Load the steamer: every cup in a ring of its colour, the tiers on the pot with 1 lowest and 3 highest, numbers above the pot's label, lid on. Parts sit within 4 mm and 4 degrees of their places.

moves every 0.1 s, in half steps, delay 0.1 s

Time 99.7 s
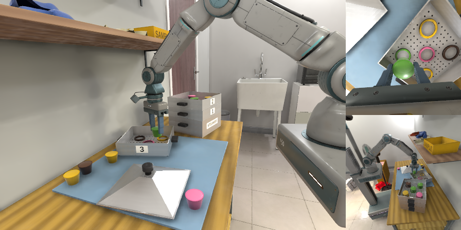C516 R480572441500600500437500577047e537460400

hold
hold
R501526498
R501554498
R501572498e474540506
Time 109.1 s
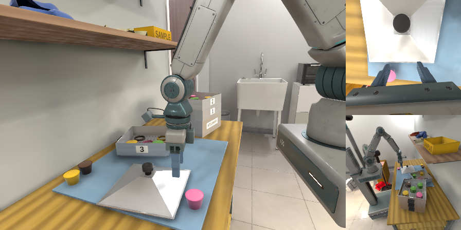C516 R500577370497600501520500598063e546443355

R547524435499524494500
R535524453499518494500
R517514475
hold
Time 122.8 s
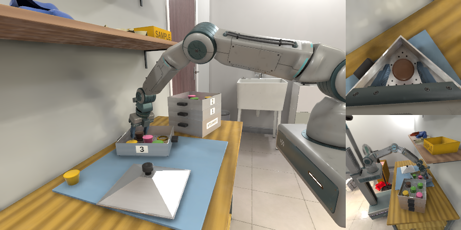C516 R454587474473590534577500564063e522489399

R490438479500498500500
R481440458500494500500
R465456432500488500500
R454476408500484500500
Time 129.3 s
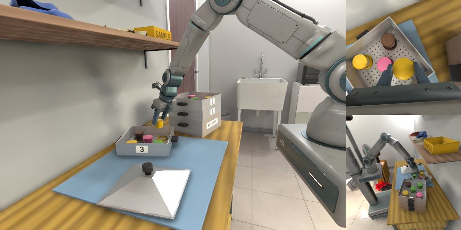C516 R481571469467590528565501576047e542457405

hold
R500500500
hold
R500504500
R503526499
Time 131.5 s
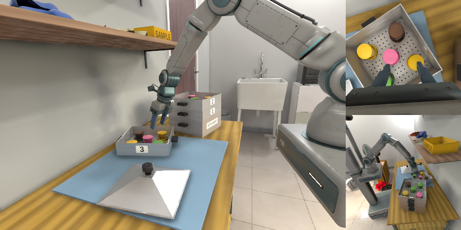C516 R478572459472594518554500584063e541458403

R464498419491472482500e473512462
R464504419491472482500
R465508420492472480500
R470512428492472480500
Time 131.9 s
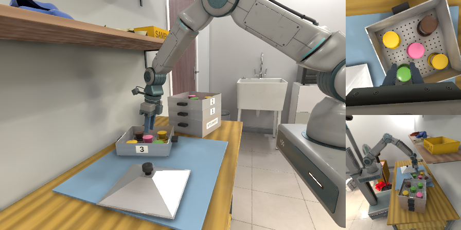C516 R470572442482598507536500593030e535460395

R476516440495472479500
R482520456496474481500
R490520469496474481500
R496514485496484488500
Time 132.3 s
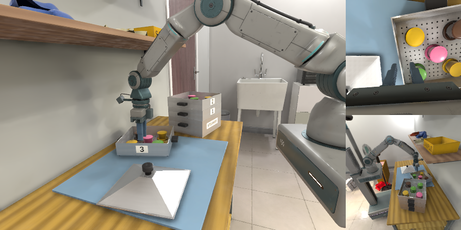C516 R465575431496600501517500599030e529466390

hold
R500500500
hold
R500504500
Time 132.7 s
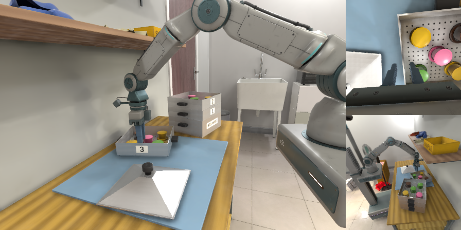C516 R464576430500600500512500599030e527469390

R498522499
R497544501
R497556501
R498554499
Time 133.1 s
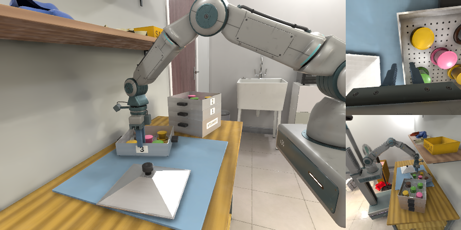C516 R464582430500600500512500599030e526472391

R500542500
R500530500
hold
R500504500
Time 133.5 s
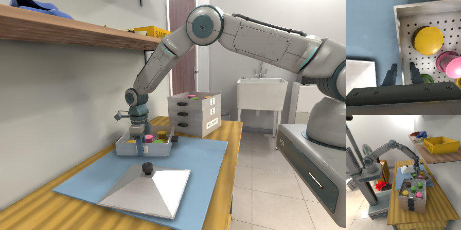C516 R464590430500600500512500599030e523478392

hold
R502500501501498498470
hold
R501500498500500500500
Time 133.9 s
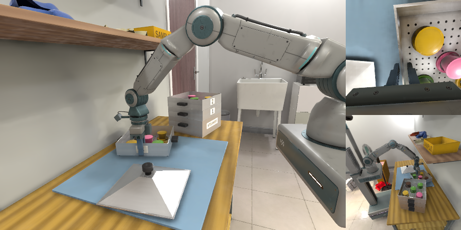C516 R464590430500600500511500599004e523478392

R500500500
hold
hold
R501480498
R506456495
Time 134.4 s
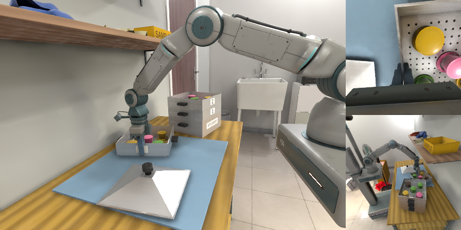C516 R464590430500600500512500599003e523478392

R522430486502496501500
R539418478507492500500
R550406469507488500500
R557402471506488499500
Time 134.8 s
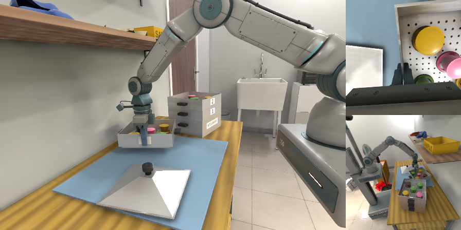C516 R469577426500600498508502600003e528467390

R564402478503486499500
R567404483504484498500
R571406493506482499500
R572408501506482499500e573428472
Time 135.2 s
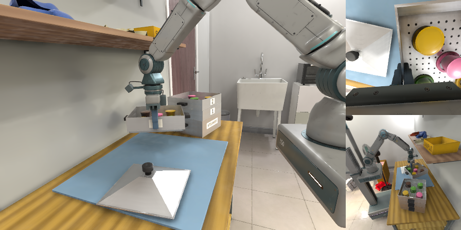C516 R482558421500600498498502600003e541449386

R576414513504480501500
R578420525504478501500
R582430540504476501500
R584438551506476499500
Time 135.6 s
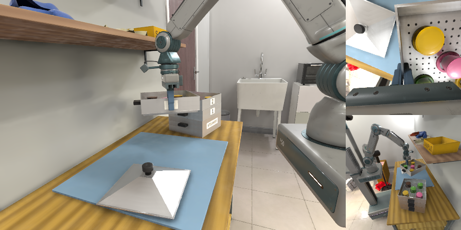C516 R498542423500600498482502598003e557436383

R581448563507474500500
R578458571506474502500
R574468580504476501500
R569478587504476501500
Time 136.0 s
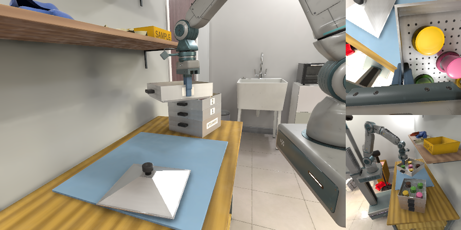C516 R515533436500600498464502593003e570429385

R566486592506476502500
R563490595506476502500
R559496597506478502500
R554502598505478503500
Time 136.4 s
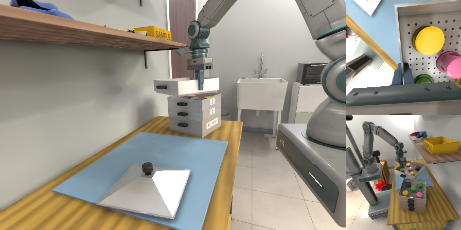C516 R529531454501600498447502585003e574429392

R553506600505478503500
R553508600505478503500
R548510599505480503500
R544514598505480503500
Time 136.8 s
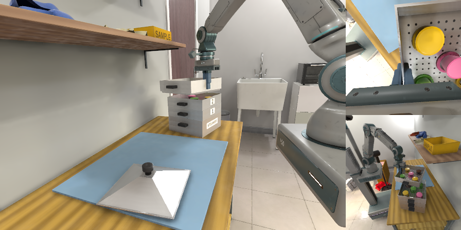C516 R541533475501600498434502575003e574434404

R541514596505482503500
R538514589505484503500
R529510574507486505500
R521508554505490503500
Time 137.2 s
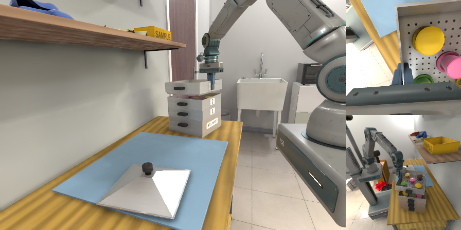C516 R549537494501600498424502565003e575441417

R510502528504494505500
hold
hold
hold
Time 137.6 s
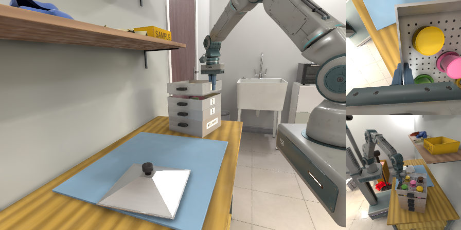C516 R552539499501600499422502562003e576445423

R500494500505500506500
R500496500
R500506500507500505500
R500520500
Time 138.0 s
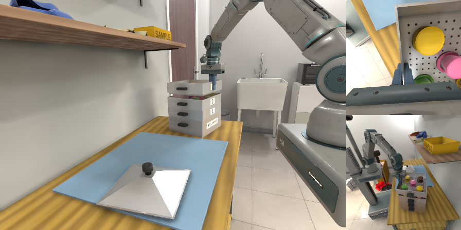C516 R552539499500600500422500562003e576444422

R500524500505500503500
R500518500
R500510500
R500506500
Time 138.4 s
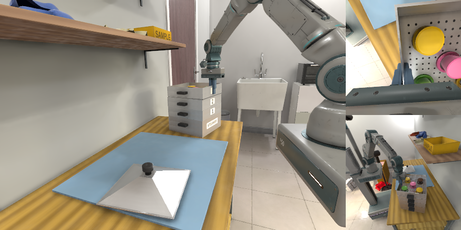C516 R552544499501600501422500562003e575445423

hold
R500496500
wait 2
R500500500500500500527
hold
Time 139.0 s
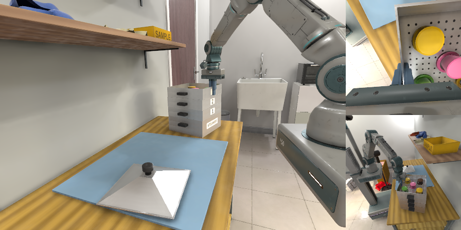C516 R552545499500600502422499562003e575445423

hold
hold
R500488500e496498492
R500468500
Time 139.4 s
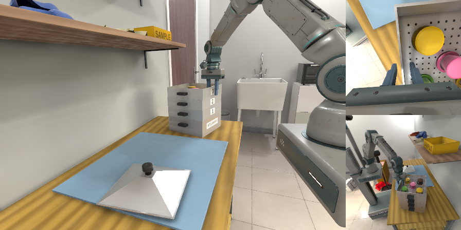C516 R552545499500600502422499562030e575446423

R496442495
R494422488
R479424466500504500500
R461446434498508499500
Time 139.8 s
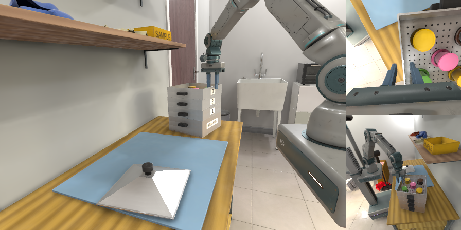C516 R551534498500600502422499562030e576442419

R447472408497516501500
R441490399496522502500
R441502399496528502526
R440510400496530502500
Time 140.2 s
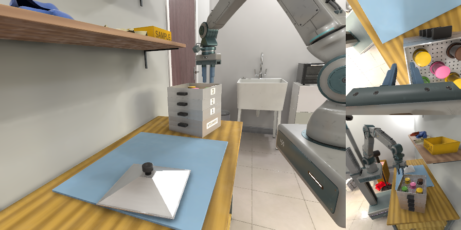C516 R541527482499600501429499570030e576435407

R440518400498530503500
R442522401498528503500
R442526401497528505500
R441528403497528505500
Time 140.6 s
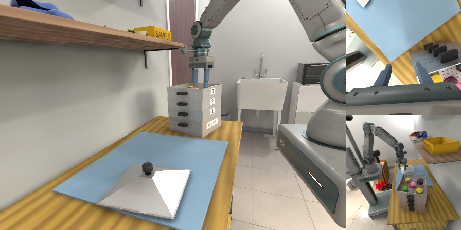C516 R529530461497600499445499584056e574431397

R442532404498530503500
R444534405498530503500
R444536405498530503500
R444538405498528503500
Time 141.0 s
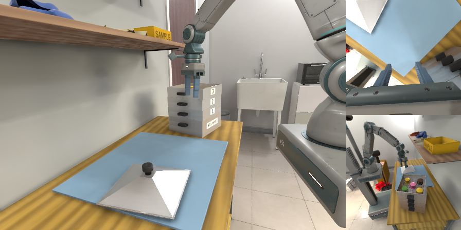C516 R516537442494600499464499593056e571430389

R443540407498528503500
R443542407498530506500e465508463
R444542408498530506500
R444544408499528504500
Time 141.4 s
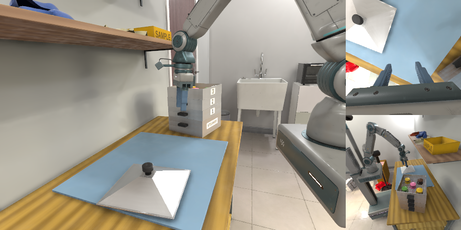C516 R504545422491600499484500599056e565431383

R446544409499528504500
R446546409499530504500
R445546411499530504500
R445548411499528504500
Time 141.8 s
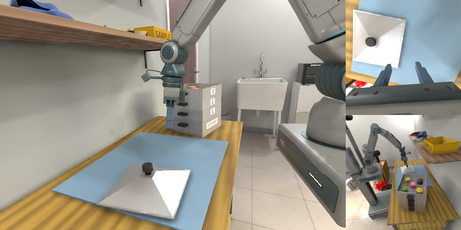C516 R492554404487599501505500600056e556435374

R447548415501528506500
R451546420501530506500
R458542430502526504500
R469538447501520503500
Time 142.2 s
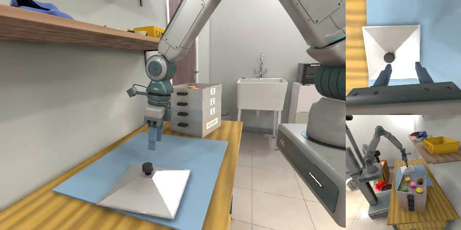C516 R481564386485599504526500597056e546442363

R478526468501514503500
R492512487
hold
hold
